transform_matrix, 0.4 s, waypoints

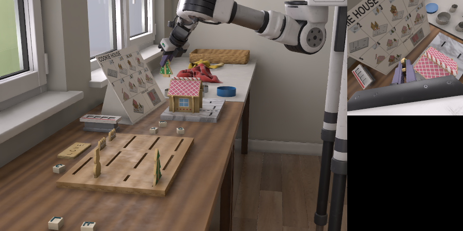R 755 -270 231, 50 -40 -77, -63 -78 0, 7. Base. Camera 337 1532 511, 20 -94 -26, -98 -21 0
matrix: 0.599 -0.628 0.498 0.755 -0.481 -0.779 -0.403 -0.270 0.640 0.002 -0.768 0.231; gripper: 0.007
base: 0.000 0.000 0.000

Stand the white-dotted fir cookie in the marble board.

matrix: 0.336 -0.904 0.266 0.731 -0.706 -0.428 -0.564 -0.405 0.624 0.002 -0.782 0.234; gripper: 0.008
